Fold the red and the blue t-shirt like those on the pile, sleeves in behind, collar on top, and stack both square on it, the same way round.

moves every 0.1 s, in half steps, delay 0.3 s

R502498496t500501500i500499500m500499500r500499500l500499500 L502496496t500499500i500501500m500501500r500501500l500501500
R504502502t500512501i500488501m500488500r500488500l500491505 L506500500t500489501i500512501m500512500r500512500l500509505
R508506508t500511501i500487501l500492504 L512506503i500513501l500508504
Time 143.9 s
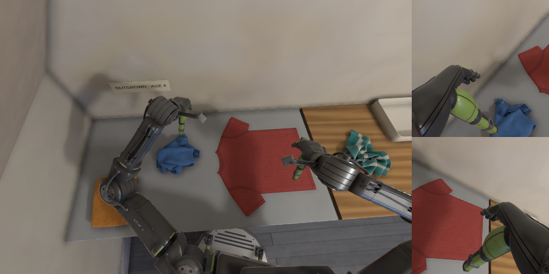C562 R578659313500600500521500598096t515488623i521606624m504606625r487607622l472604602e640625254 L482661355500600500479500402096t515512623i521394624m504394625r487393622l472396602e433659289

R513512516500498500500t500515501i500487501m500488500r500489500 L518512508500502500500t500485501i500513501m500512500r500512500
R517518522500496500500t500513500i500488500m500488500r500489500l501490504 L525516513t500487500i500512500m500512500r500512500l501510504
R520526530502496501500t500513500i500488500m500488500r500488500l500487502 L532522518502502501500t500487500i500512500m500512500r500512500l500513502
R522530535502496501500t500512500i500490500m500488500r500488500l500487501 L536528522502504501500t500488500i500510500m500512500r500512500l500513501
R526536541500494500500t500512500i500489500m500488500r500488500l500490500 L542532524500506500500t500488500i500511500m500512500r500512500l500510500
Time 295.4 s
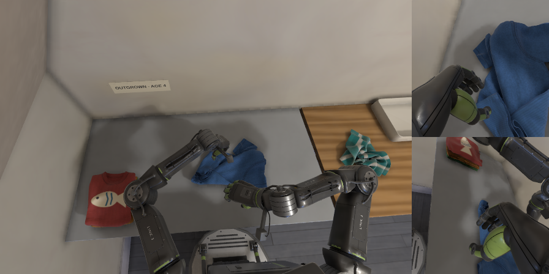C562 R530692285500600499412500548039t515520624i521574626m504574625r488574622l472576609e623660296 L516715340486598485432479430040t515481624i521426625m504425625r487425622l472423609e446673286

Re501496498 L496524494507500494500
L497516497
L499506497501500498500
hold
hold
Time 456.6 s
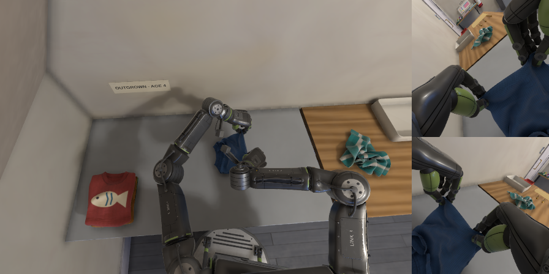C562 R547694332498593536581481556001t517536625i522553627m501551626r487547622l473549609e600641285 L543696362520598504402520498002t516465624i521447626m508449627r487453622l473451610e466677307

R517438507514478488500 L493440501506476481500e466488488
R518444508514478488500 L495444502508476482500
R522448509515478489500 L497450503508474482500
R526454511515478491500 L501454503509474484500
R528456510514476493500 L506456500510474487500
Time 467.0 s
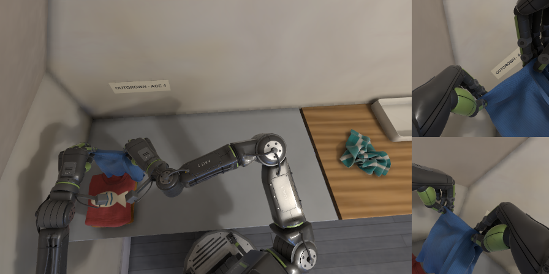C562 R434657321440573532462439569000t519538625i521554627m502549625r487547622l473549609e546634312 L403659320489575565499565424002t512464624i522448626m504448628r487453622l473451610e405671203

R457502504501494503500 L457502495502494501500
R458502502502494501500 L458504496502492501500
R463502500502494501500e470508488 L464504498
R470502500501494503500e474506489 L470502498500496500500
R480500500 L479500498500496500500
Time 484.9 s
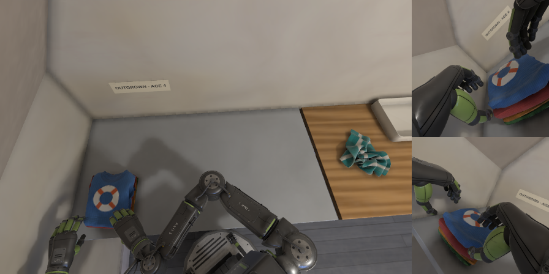C562 R424697266447582523455451575052t515513624i521581625m504580625r487581621l473582609e507679296 L390698262486583553503554416052t515487625i521419626m504420625r488420622l472417610e411675142

R560472506492516484500e512434503 L523468512488508502500
R554478505493512486500e513442501 L521476511491508501500
R540486504496510490500e511456500 L516484509494506500500
R522492500e503476497
R509496499 L504494502
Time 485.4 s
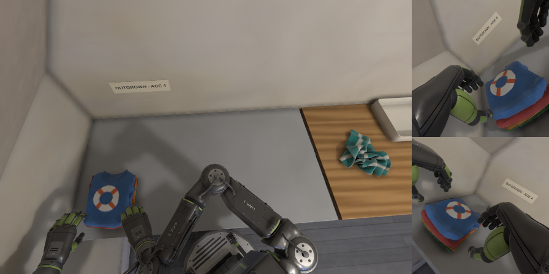C562 R438689267463590523461463584052t515513624i521581625m504580625r487581621l473582609e508661297 L395690264490589545494544410052t515487625i521419626m504420625r488420622l472417610e408675149

hold
L504498500
R504496502t500494500i500506500m500506500r500506500l500506500 L504496500t500506500i500495500m500494500r500494500l501494500
R512492503499500497500t500482500i500517500m500518500r500518500l500514497e504488500 L511492500497500501500t500517500i500483500m500482500r500482500l501487497
R523486503499502497500t500476499i500521500m500523500r500522500l500518494e510478502 L517484501496500500500t500524498i500476498m500477500r500478500l501483494
R534478506498504495500t500481498m500520499l500514494e517466505 L527476503496500498500t500520498i500481498m500481500l500485493
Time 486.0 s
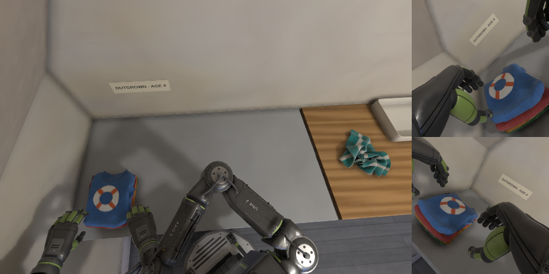C562 R441688267467592522462466586052t515513624i521581625m504580625r487581621l473582609e510655297 L396688265491590543493542410052t515487625i521419626m504420625r488420622l472417610e407675151

R544472508498504495500i500507499r500508500l499510495e525454508 L536470502494502498500m500489500r500491500
R556468512497504492500t500497499i500504499m500504500r500505500e536442508 L546464504492502499500r500495500
R566468514497506492500e547434511 L552464506492500499500
R573472517498506490500e554432510 L556470506492500499500
R575478518496506490500e560434508 L557476504492502499500
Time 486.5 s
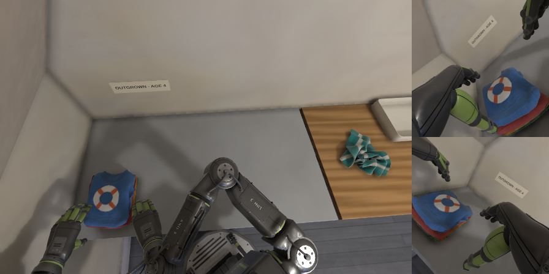C562 R448684268471593522463468587096t515489623i521603625m504605625r487604622l472603603e514648298 L401684265492591540493539408096t515512623i521394624m504395626r488397622l473398604e406674154

R575484518495506491500e566440508 L558482507493502497500
R575486518496504494500e572442504 L557486509494500498500
R576488521496504494500e577444502 L556488510494500500500
R578488522497506492500e581448497 L557490513494500500500
R577490523497506492500e585454494 L558492516494500498500
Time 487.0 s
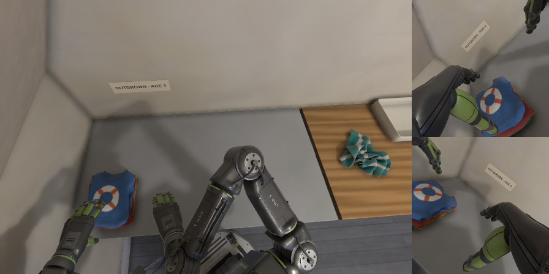C562 R467678272479596520465474590096t515488623i521605625m504606626r487607622l472605602e530631301 L416678267494594533492533406096t515513623i521394624m504393626r488393622l472396603e404672161

R577490523496504494500e589460494 L558492516494502498500
R577492523496504494500e583478504 L558492518
R575494523496506494500e574498514 L555494519496500500500
R566496523498504495500e570500508 L547496517496500500500
R557496519498504495500e566494497 L540496514496500498500
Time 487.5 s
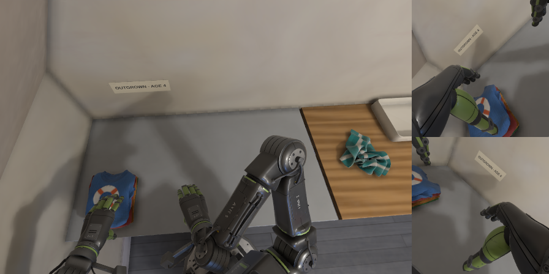C562 R487675278484597517467479592096t515488623i521605625m504606626r487607622l472605602e553618301 L430675270496596528493528404096t515513623i521394624m504393626r488393622l472396603e402669172

R542498513e551496497 L531496509496500498500
R529498508499502497500 L524498506
R516498504 L511498505
R506498502501500498500
L500498500
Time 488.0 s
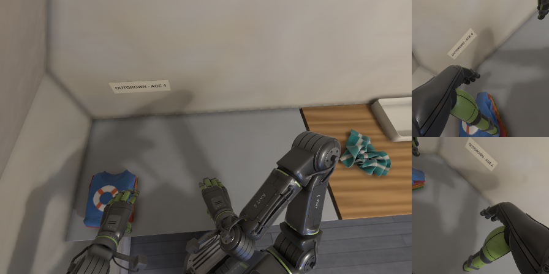C562 R504675283489598515470482594096t515488623i521605625m504606626r487607622l472605602e571617302 L442675274496597524493524403096t515513623i521394624m504393626r488393622l472396603e402665182

hold
hold
hold
hold
R500500500 L500500500
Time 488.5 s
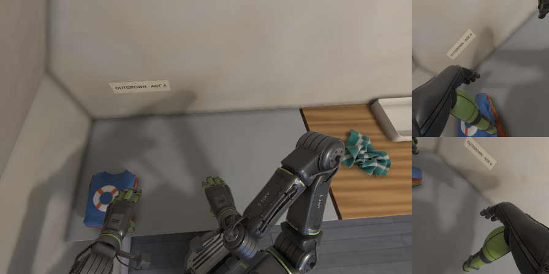C562 R505675284490598515470483594096t515488623i521605625m504606626r487607622l472605602e573617303 L443675275496597524493524403096t515513623i521394624m504393626r488393622l472396603e402665184

hold
R500498500
hold
hold
hold
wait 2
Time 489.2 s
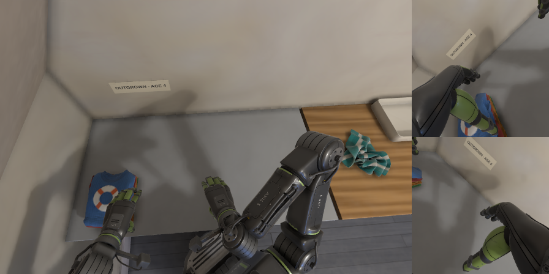C562 R505675284490598515470483594096t515488623i521605625m504606626r487607622l472605602e573617303 L443675275496597524493524403096t515513623i521394624m504393626r488393622l472396603e402665184

hold
hold
hold
hold
hold
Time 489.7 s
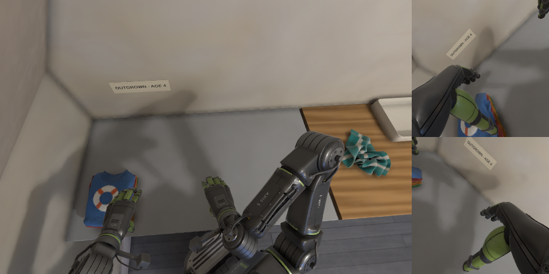C562 R505675284490598515470483594096t515488623i521605625m504606626r487607622l472605602e573617303 L443675275496597524493524403096t515513623i521394624m504393626r488393622l472396603e402665184

hold
hold
hold
hold
hold
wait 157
done
